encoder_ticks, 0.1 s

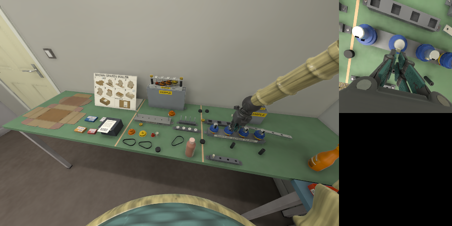R joints 149 30 -11 119 -54 -21 -144, 632 -467 1003, 17 -4 -98, -24 -97 0, 8. Torso joints 718. Base. Camera 135 -5 1575, 76 -4 -65, -5 -100 0
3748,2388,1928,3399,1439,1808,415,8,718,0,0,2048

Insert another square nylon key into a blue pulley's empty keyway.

3740,2387,1927,3398,1435,1818,418,7,718,0,0,2048
